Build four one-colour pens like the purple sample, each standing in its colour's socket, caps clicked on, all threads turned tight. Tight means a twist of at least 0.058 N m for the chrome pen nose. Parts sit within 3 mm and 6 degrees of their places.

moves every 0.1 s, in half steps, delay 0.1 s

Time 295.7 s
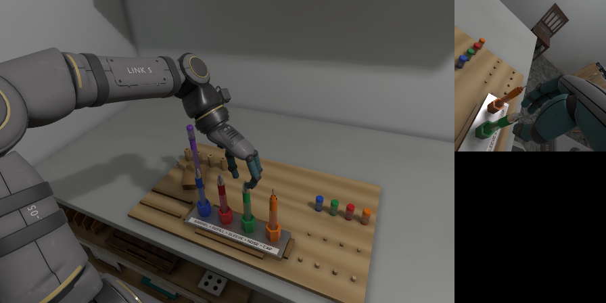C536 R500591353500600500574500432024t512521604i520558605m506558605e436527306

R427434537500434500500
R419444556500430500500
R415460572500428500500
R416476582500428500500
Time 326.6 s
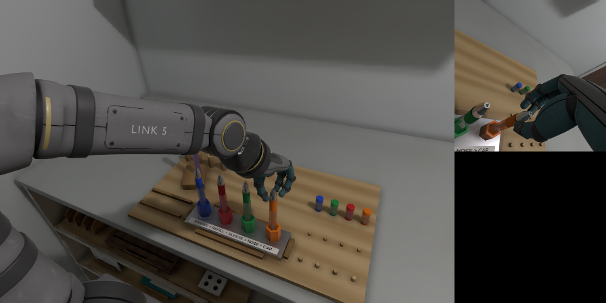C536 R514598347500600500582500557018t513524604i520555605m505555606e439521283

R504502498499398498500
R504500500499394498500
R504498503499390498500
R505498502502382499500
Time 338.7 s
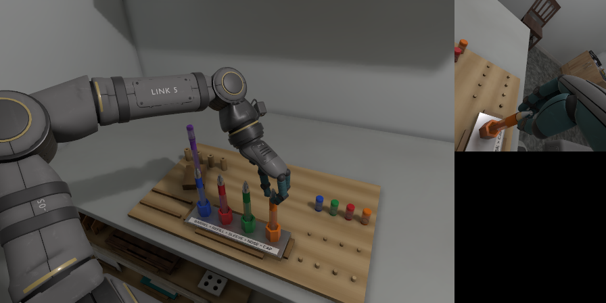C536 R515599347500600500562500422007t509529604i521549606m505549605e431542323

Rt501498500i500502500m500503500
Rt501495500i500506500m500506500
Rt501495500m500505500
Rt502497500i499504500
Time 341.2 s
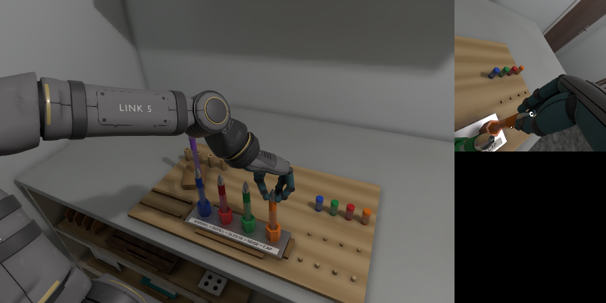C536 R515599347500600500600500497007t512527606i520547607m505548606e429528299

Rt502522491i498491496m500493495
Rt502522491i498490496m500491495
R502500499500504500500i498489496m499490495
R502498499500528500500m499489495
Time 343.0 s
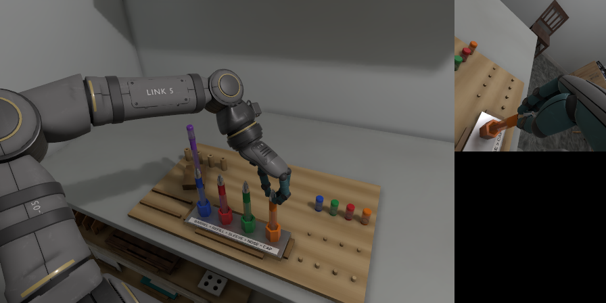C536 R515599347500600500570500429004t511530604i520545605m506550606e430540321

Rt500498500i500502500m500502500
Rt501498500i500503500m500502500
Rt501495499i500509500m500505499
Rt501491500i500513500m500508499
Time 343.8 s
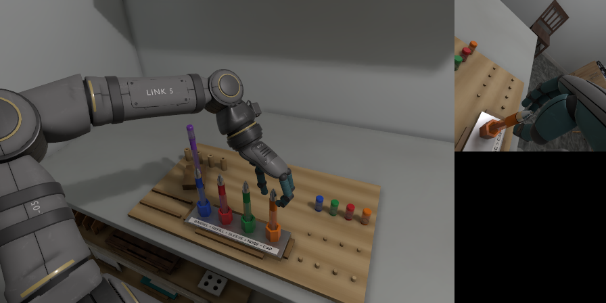C536 R515599347499600500570500429026t512520604i520560605m505559605e430540321

R500496500
R502482499
R504466500500498500500
R515472508500486500500
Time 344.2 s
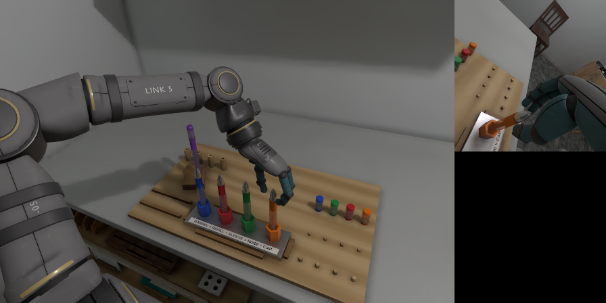C536 R515597347500600500570500429027t512519604i520559605m505559605e430539320

R530490519500468500500
R547516530500446500500
R560536539500430500500
R567548545502420499500
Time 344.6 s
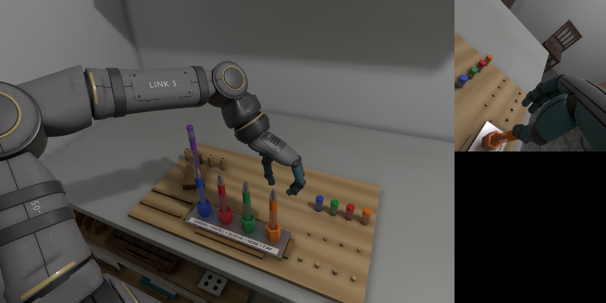C536 R520596351499600499585500447027t512519604i520559605m505559605e432537319

R569554544502418499500
R568558542502416499500
R566562543502416499500
R564562542503416501500
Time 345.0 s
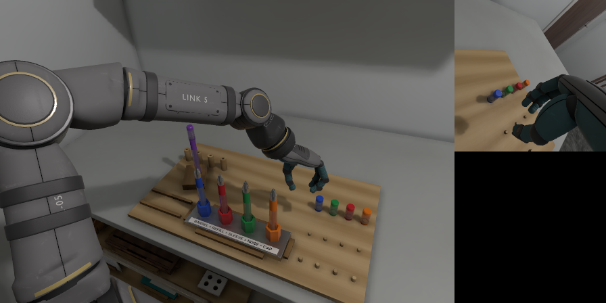C536 R534608360499600499600501505027t512519604i520559605m505559605e448530317

R560560539503420501500
R548552529504432498500e606494483
R535542521504446498500e579502487
R519526511504468498500
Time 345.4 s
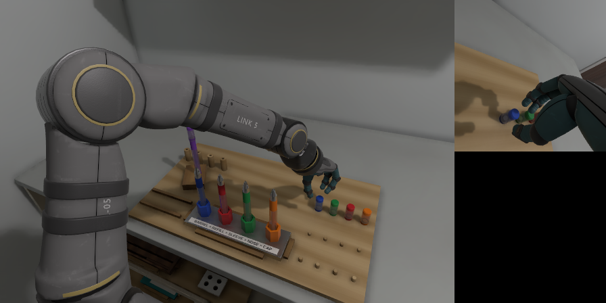C536 R543618365499600499589501545027t512519604i520559605m505559605e464528315

R509510504502486499500
R501502502
hold
hold
hold
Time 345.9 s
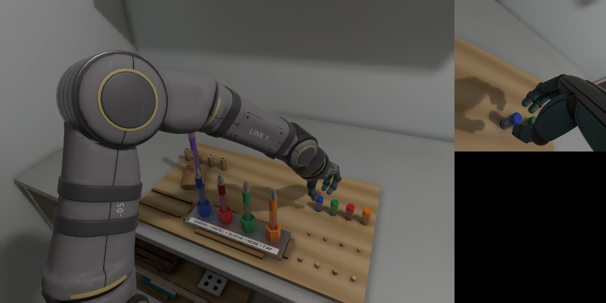C536 R544620367500600500585500553027t512519604i520559605m505559605e470529314

hold
hold
R499500498
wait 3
R501518502
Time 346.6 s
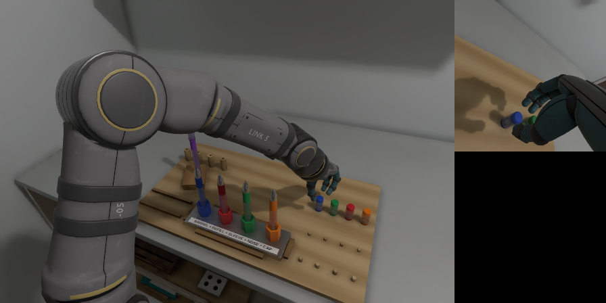C536 R544620366500600500585500553027t512519604i520559605m505559605e470529314

R501536502
R503548501
R503542501
R502526499
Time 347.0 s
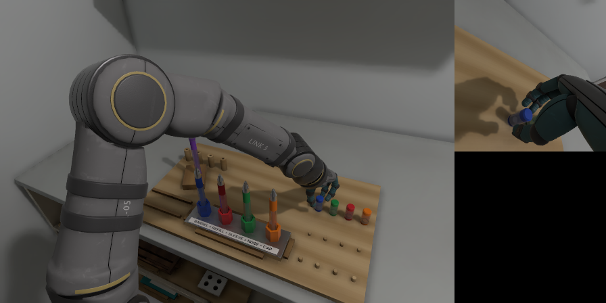C536 R544627367500600500585500553027t512519604i520559605m505559605e471531317

R502512499
R502502499
hold
hold
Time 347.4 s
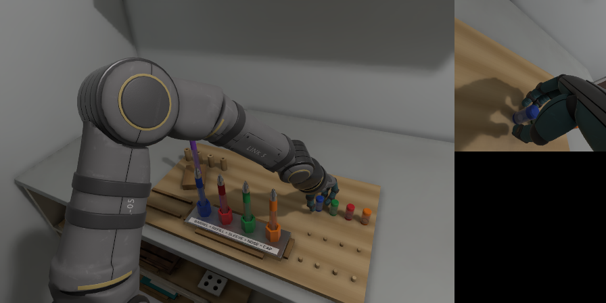C536 R544629367500600500585500553027t512519604i520559605m505559605e471533319

Rt500503500i500498500m500497500
Rt500505500i500496500m500495500
Ri500496500
Rt500504500i500496500m500495500
Rt500503500i500496500m500495500
Rt500503500i500496500m500495500
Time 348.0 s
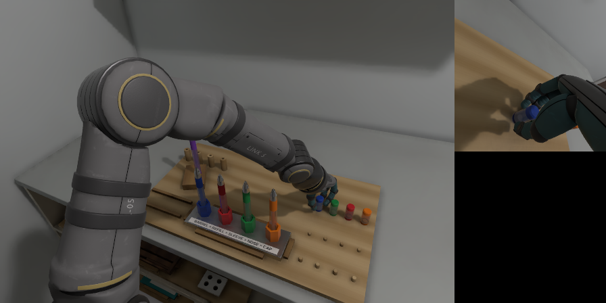C536 R544629367500600500585500553018t512524604i520555605m505555605e471533319

Rt500503500i500495500m500495500
Rt500504500i500495500m500495500
Rt500499500i500497500m501500500
Rt501506498i499498499m500498498
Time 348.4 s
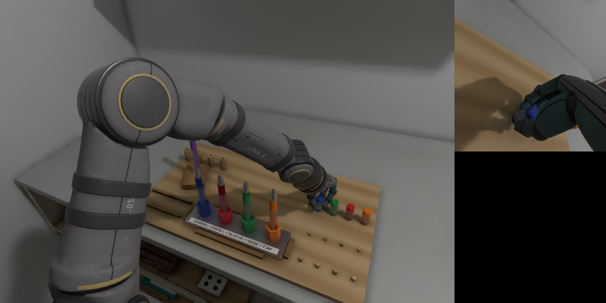C536 R544629367500600500585500553012t512526605i521551606m505550606e471533319

Rt501512496i498496498m500495497
Rt502515495i498495498m499494497
Rt501511497i499495498m500495498
R500500500e488506513
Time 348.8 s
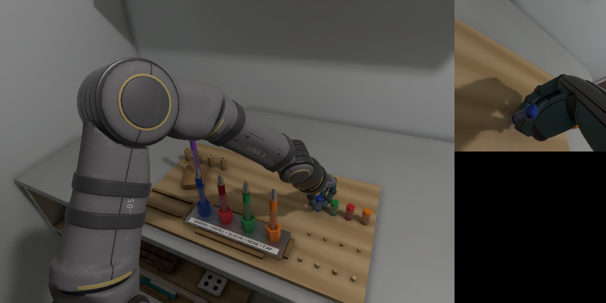C536 R544629367500600500585500553010t513528604i520551605m505549605e471533319

Re479510521
Re473516527
Re470520529
Re465526533
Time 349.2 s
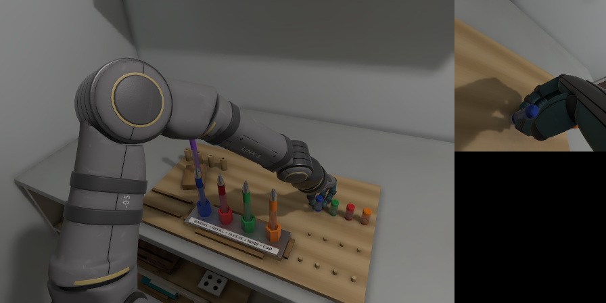C536 R544629366500600500585500553010t513527604i520551605m505549605e468534322

R500488500e462522530
R498468501e462512517
R483450502e454494498
R462440501498500501500e443484484
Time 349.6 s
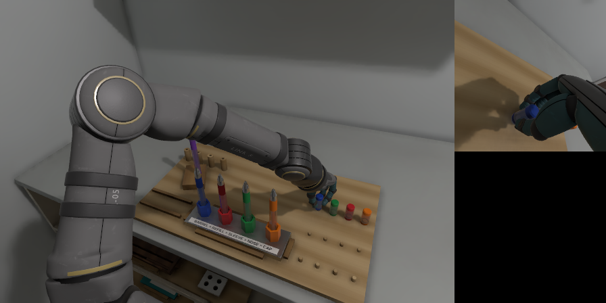C536 R544627367500600500585500553010t513527604i520551605m505549605e462538327

R437434500496500502500
R420434500
R408436499496500502500t501512496i499494498m499494497
R403438499t501514495i499493498m499493497
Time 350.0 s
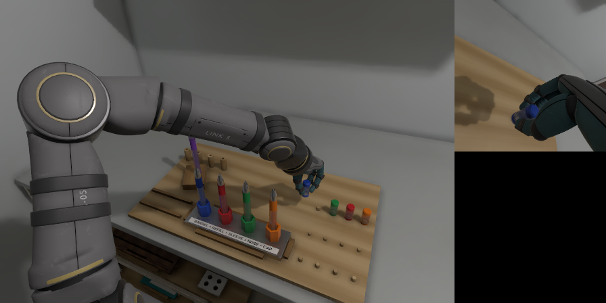C536 R532613367499600499584501554010t513527604i520551605m505549605e444534321

R399440499t501515495
R397444500499500498500i498492497e392524454
R397446500
R397448500501500497500
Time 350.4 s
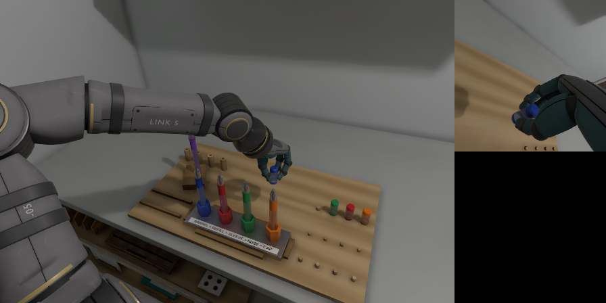C536 R515603367500600498584501554009t513529604i520551605m504549605e429535314

R395450501504500498500
R394452499
R395456501502502499500e428554445
R399462499501502497500e436558449
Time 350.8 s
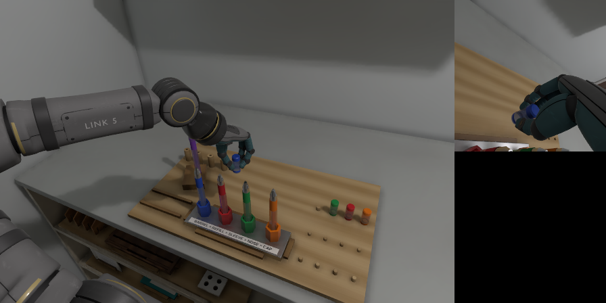C536 R495594367501600500584499554009t513528604i520551605m504549605e412543303

R415474500501500497500e449556461
R435486499e463546471
R462496501
R483500502501500502500t499509497i499494498m501496498
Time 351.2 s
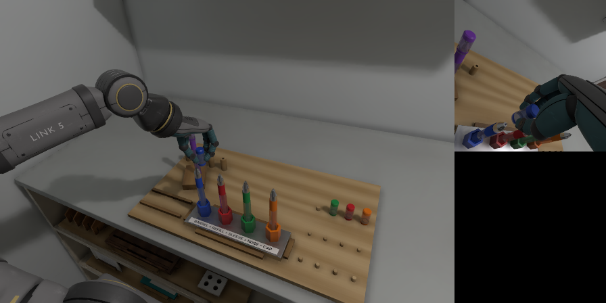C536 R478588367503600502585496553009t513528604i520551605m504549605e402553295

hold
hold
hold
hold
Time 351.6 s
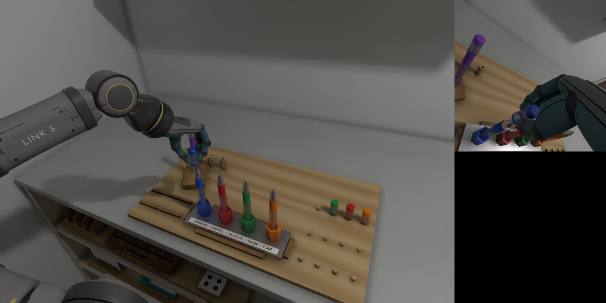C536 R476588367503600502585497553010t512528604i520551605m506549605e401554294

hold
R504500500
Rt502510497m499494498
R504500500t502511497
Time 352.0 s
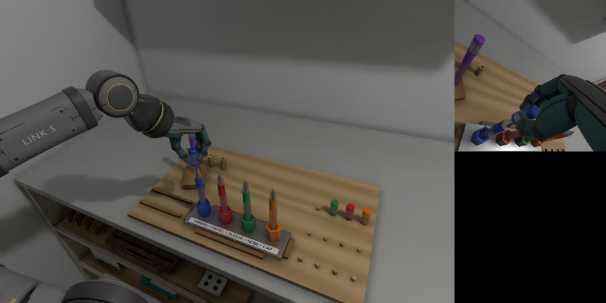C536 R476588367503600502585497553010t511528604i520551605m506549605e401554294

hold
Ri499493498
hold
R503502501t501514496i499492498m500494497
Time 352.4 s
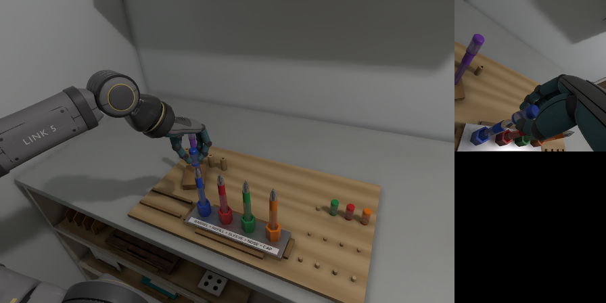C536 R476588367503600502585497553009t512528604i520551605m505549605e401554294

R504512498497500499500t502515495m500493497
R504522498t501513496i499493498m500494497
R504528498
R502528499i498493497
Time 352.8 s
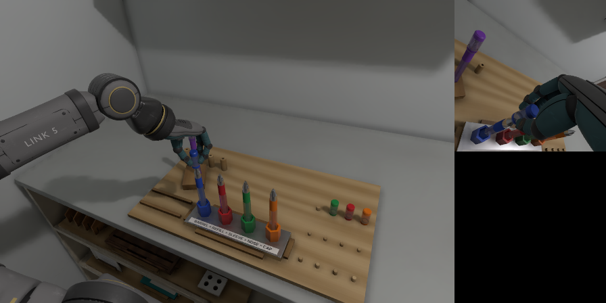C536 R476590367503600501585497553009t512528604i521551605m505549605e401554294

R502526499
R503522501
R503518501
R503514501
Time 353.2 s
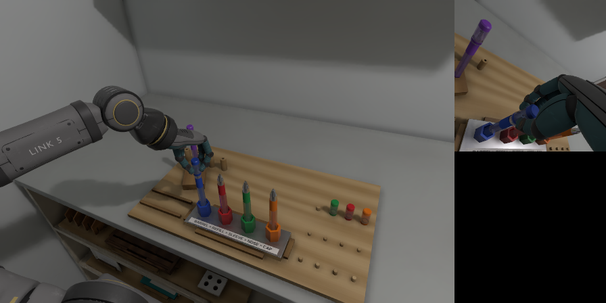C536 R476595367503600501585497553009t512528604i520551605m505549605e400555294

R503510501
R503510501t502514495i498492497
R503510501t502516494i498491497m500493497
R502510499t502518493i498490497m500492497
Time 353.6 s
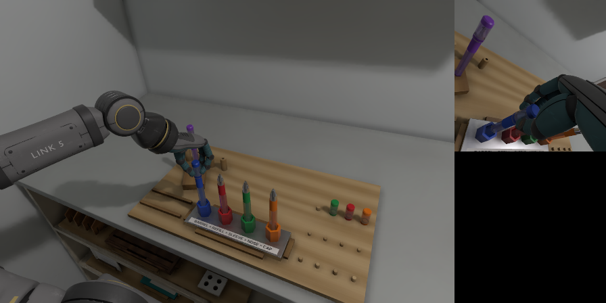C536 R476597367503600501585497553009t512528604i520551605m505549605e400555294

R502510499t503519492m500492496e496508502
hold
R503504501i498489496m500491496
R503500501
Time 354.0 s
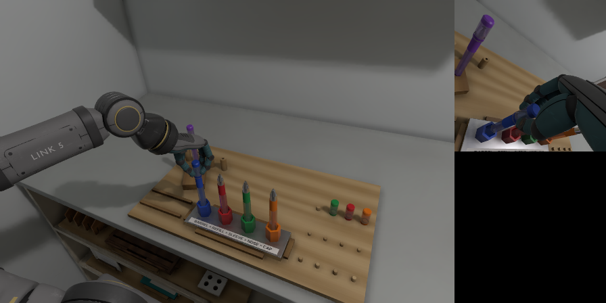C536 R476597367504600501585496553008t512529604i520551605m505549605e400556294

R503494501
R503490501
R503488501
R503486501t501512496i498492497m499494497
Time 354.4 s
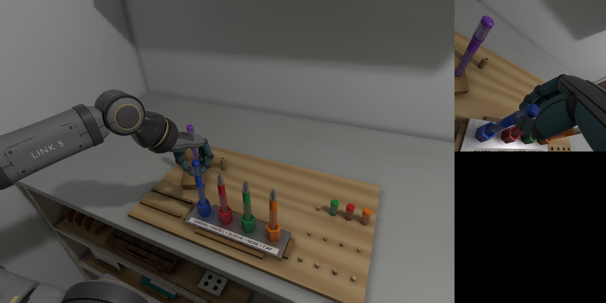C536 R476596367503600501585497553008t513529604i521551605m505549605e400556294

hold
hold
hold
R502504499e496508502
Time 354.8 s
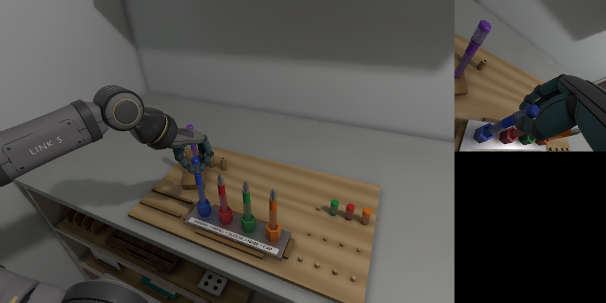C536 R476594367503600501585497553009t512528604i520551605m504549605e400555294

R499510498e493516504
R500512500e493516504
R500510500
hold
